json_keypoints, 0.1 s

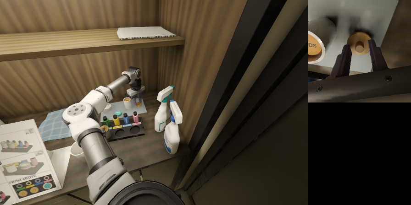R 856 7 120, 1 0 -100, 55 -83 1, 32. Base. Camera 253 -13 648, 74 -12 -67, -16 -99 0
{"arm": {"points": [855.3, 6.8, 240.1, 841.8, 28.2, 120.0, 870.6, -15.0, 120.3]}, "base": [0.0, 0.0, 0.000]}

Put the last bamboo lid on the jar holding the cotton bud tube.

{"arm": {"points": [855.0, 6.8, 231.8, 841.6, 28.2, 111.7, 870.4, -15.0, 112.0]}}
